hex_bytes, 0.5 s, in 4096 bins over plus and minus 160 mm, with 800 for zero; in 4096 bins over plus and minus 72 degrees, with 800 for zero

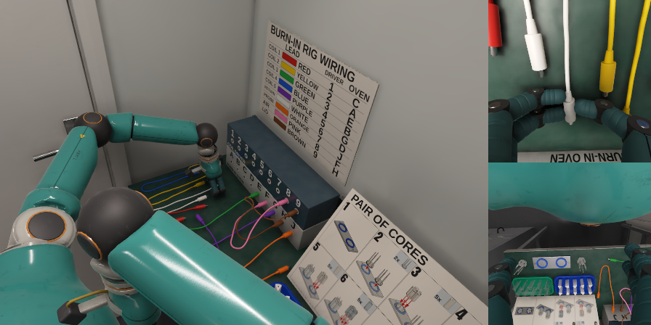R -108 514 230, 0 100 0, -52 0 85, 126, tips 0 -75 146, 12 74 147, -12 74 147. L -50 839 854, 11 99 8, -45 -2 89, 8, tips 0 13 130, 12 -12 130, -12 -12 131. Base. Camera 840, 4 64 76, 100 -6 0

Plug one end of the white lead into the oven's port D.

8008008008008008000008008008008008008008008008007FF7FB81B800800800FFF80074F77B8008737A580087A79E800800800
